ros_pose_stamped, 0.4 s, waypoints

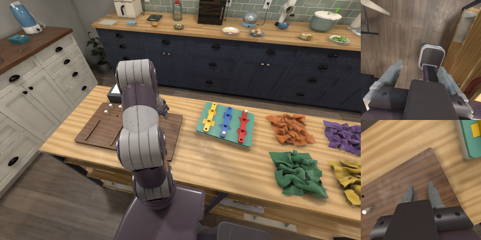R 162 -584 120, -10 -29 -95, -95 32 0, 36. L 316 231 187, 0 0 -100, 0 -100 0, 94. Base. Head -78 51. Camera -44 -75 752, 13 -61 -78, -98 -21 0
right_pose: {position: {x: 0.1623, y: -0.5844, z: 0.1196}, orientation: {x: 0.578, y: -0.801, z: 0.089, w: 0.127}}
right_gripper: {position: 0.0362}
left_pose: {position: {x: 0.3162, y: 0.2312, z: 0.1866}, orientation: {x: -1.000, y: 0.000, z: 0.000, w: 0.000}}
left_gripper: {position: 0.0940}
base: {forward: 0.0000, left: 0.0000, turn_left: 0.000}
head: {pan: -1.363, tilt: 0.896}

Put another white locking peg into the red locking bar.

right_pose: {position: {x: 0.3122, y: -0.5883, z: 0.1192}, orientation: {x: 0.704, y: -0.688, z: 0.125, w: 0.125}}
left_pose: {position: {x: 0.3165, y: 0.2310, z: 0.1865}, orientation: {x: -1.000, y: 0.000, z: 0.000, w: 0.000}}
